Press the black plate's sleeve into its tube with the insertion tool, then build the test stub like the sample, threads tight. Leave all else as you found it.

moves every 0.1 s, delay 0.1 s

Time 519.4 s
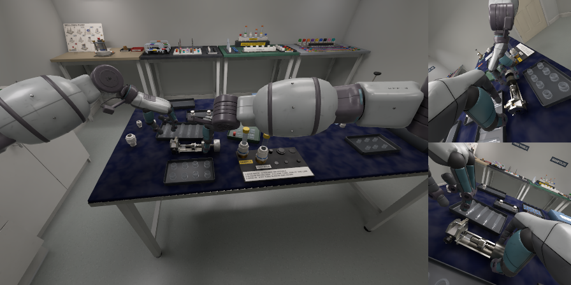C540 R490618384480598499493500600028t522525653i522590655m509556578e610539319 L451600388508599515405513470016t521468653i523417654m509446593e358564285 E499540

R500499500t500492500i499509500m500499506 L506488496497471501500
R501489500m500500507 L510490496497471500500e495484498
R501476500t499496500i500504500m500500507 L512492496497471500500e500487503
R504462500t499499500m500500507 L514492496498472500500
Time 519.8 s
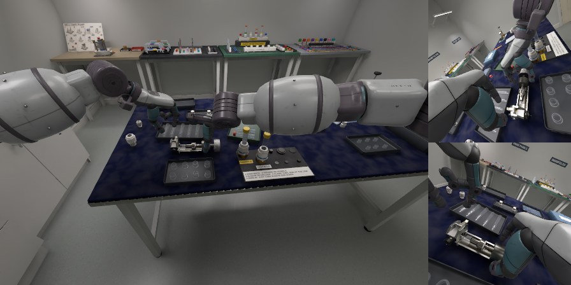C540 R490614384480598499493500600038t522518653i521598655m509556584e610538319 L454595385501599511427509432017t521468653i523416655m509446593e355557282 E499540

R508451499500501498500m500499506e506471494 L514493496498475500500
R516446499500502497500t500501500m500499505e509466491 L511495497498480500500e505500507
R522445498500502496500i500499500e513467487 L507496498498486500500e506497508
R529449494499502496500e518471483 L504498500499493500500e504498505
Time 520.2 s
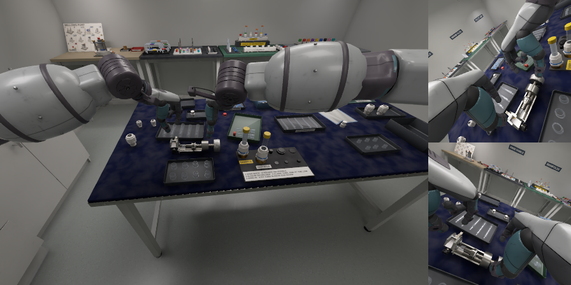C540 R495593384482598500495499600038t521518653i521598655m509555592e613526316 L459592384499600508454507411017t521468653i523416655m509446593e357555286 E499540

R534454490499502496500m500500501e523473479 L501500500
R541462484500502496500
R546471478500502496500
R549478475499502496500e537493467
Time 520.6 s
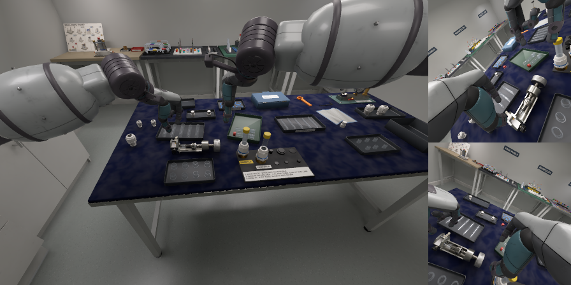C540 R511575378488599501498499600037t522518653i521598655m509555593e624516307 L459593384499600507457506410017t521468653i523416655m509446593e359555287 E499540

R551482474499501496500e536494464
R551485473499501496500e537497461
R551487473499502497500e536500459
R552490472499502496500e535505458
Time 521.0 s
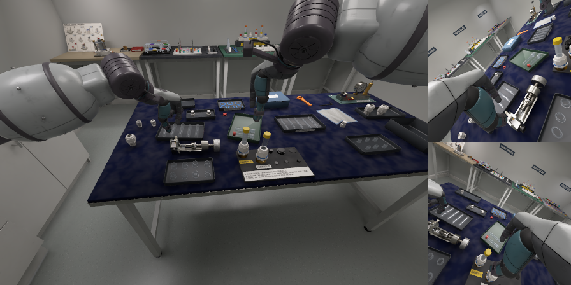C540 R534567367493600501501499600037t522518653i521598655m509555593e641513291 L459592384499600507457506410017t521468653i523416655m509446593e358555287 E499540

R552494472499502496500e533509457
R551496474499502496500e530511457
R546497476e526517460
R535498481499501497500e520518470
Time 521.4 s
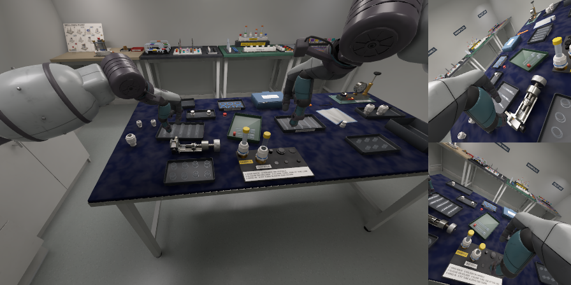C540 R556564356498600501504499600037t522518653i521597655m509555593e656517272 L459592384499600508457506410017t521468653i523416655m509446593e358555287 E499540

R525499487e511514481
R514500493
R506501497499501499500
hold
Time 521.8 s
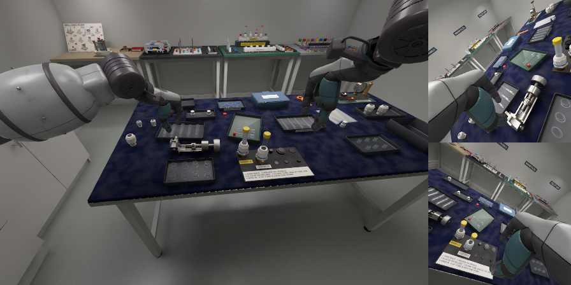C540 R565563351500600501504499600037t522518653i521597655m509555593e662523262 L459592384499600507457506410017t521468653i523416655m509446593e358555287 E499540

hold
hold
Lt500505501i500493502m499500505
Lt500519503i500479503m498495525
Lt500532501i502470501m497469550
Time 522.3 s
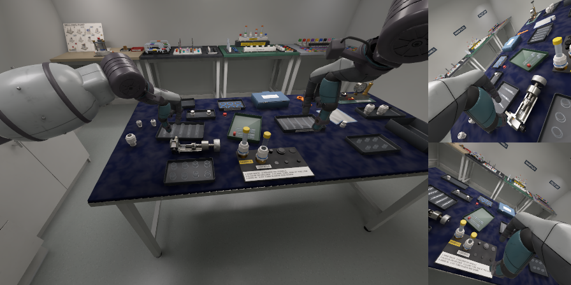C540 R566563350500600500505500600037t522518653i521598655m509555593e662523262 L459592384499600507457506410018t521469653i523414655m509446594e358555287 E499540

Lt501534498i503466497m498442552
Lt500528496i503476496m499432533
Lt500516497i505487497
Lm500478501
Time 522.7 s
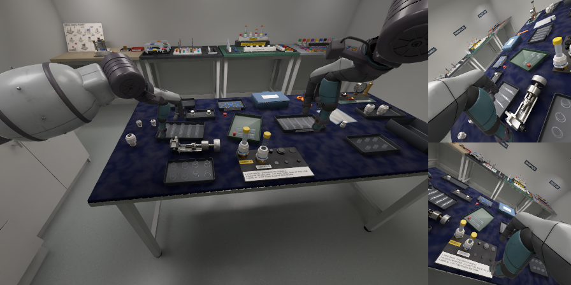C540 R566563350500600500505500600037t522518653i521598655m509555593e662523262 L459592384499600507457506410103t522507654i526375655m506392654e358555287 E499540

Lm500493499
L501500500500499500500t500499500i501500500m500502499
L506502500500495500500t500496501i501503500m500507500
L512505500499491500500t500492501i501506499m500510500
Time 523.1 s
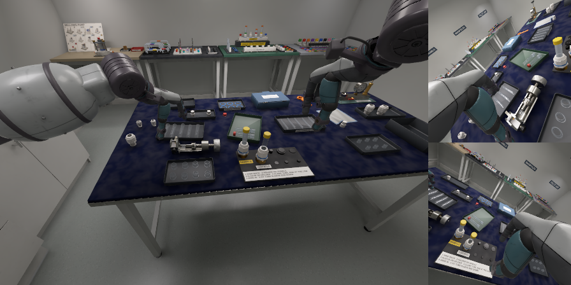C540 R566563350500600500505500600037t522518653i521598655m509555593e662523262 L459592384499600507458506410119t521513652i529375655m506371654e358555287 E499540

L518509499498487499500t500490501i500507499m500510500
L522510499498483499500t500489500m500510500
L525511499499481499500t500490500i500505499m500511500
L526512499499480500500t500490500i500507500m500511500e527505524
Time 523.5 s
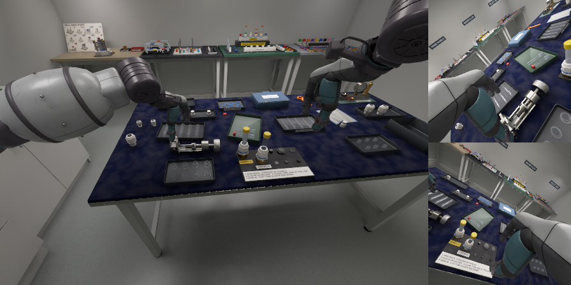C540 R566563350501600500505500600037t522518653i521598655m509555593e662523262 L466595384499600505476504403097t521502653i530384655m506384654e364557293 E499540

L523511498498482500500t500490500i500509500m500511500e526503522
L519508499499486500500t500489500i500510500m500505500
L512506500499490500500t500496500i500504500m500505500
L507504499499494500500t500497500i500505500
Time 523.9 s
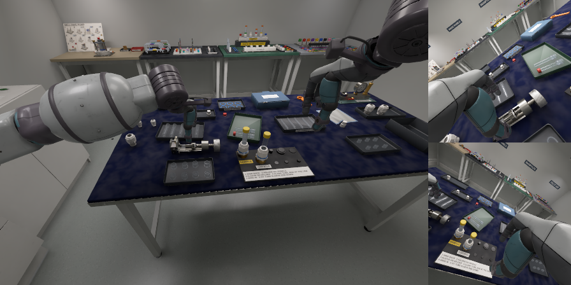C540 R566563350501600500505500600037t522518653i521598655m509555593e662523262 L476600383499600502502502400073t521489653i530394655m506397654e375559302 E499540

L504502499500497500500t500501500i500501500m499500500
L502501500t500492500i500506500m500502500
Lt500499500i500501500m500501500
L501500500500500500500m500501500
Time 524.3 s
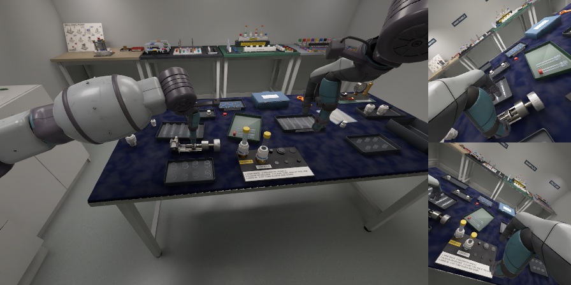C540 R566563350501600500505500600037t522518653i521598655m509555593e662523262 L478601383499600502508502400067t522486653i530398655m506399654e378560304 E499540

Lt500501500i500501500
Lt500499500i500501500
hold
hold
L500509500
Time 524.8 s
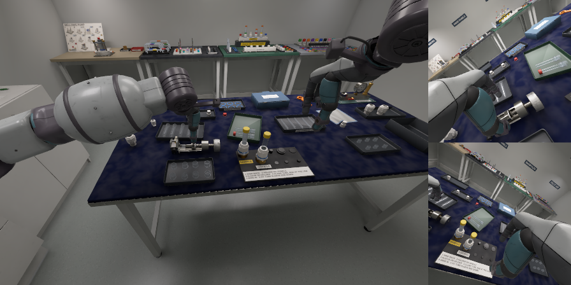C540 R566563350500600500505500600037t522518653i521598655m509555593e662523262 L479601383499600502508502400064t522484653i530400655m506400654e378560304 E499540

L500519501500501500500
L500528502e498512496
L500532502500501499500e499513496
L500531500500501499500e500514496
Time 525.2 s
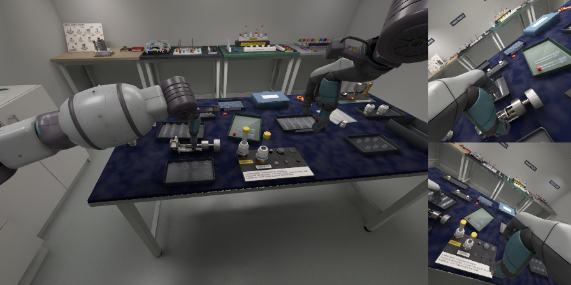C540 R566563350500600500505500600037t522518653i521598655m509555593e662523262 L479608384499600502507502400063t522484653i530400655m506400654e378564304 E499540

L500527500e500513496
L500521500e500510497
L500516500e500507498
L500510499
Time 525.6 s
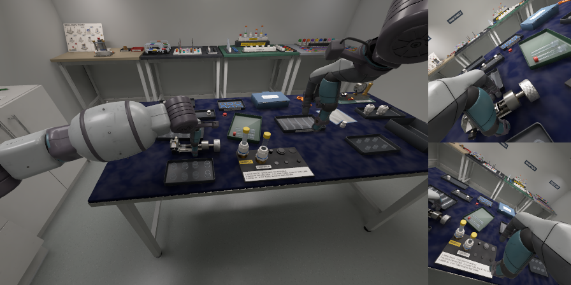C540 R566563351500600500505500600037t522518653i521598655m509555593e662523262 L479620384500600501507501400063t522484653i530400655m506400654e378569302 E499540

L500505500
hold
hold
L500502500t500499500i500502500m500502500
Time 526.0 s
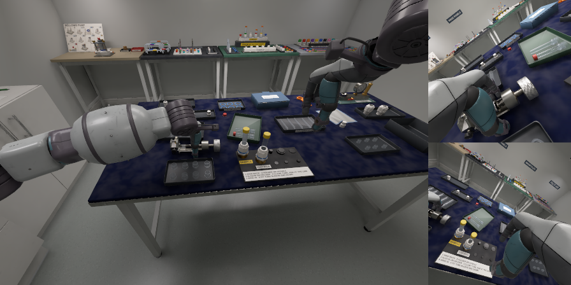C540 R566563351500600501505499600037t522518653i521598655m509555593e662523262 L479622384501600501507501400063t521484653i530400655m506400654e378570302 E499540

L500500500t500495500i500505500m500505500
Li500505500
Li500505500m500505500
Lt500496500i500505500m500505500
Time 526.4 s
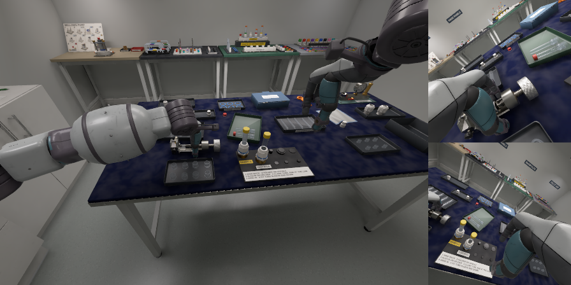C540 R566563351500600500505500600037t522518653i521598655m509555593e662523262 L479622384500600501507501400055t521481653i530405655m506405654e378570302 E499540

L500500500t500496500i500505500m500505500
Lt500496500i500505500m500505500
Lt500496500i500505500m500505500
Lt500495500i500505500m500505500
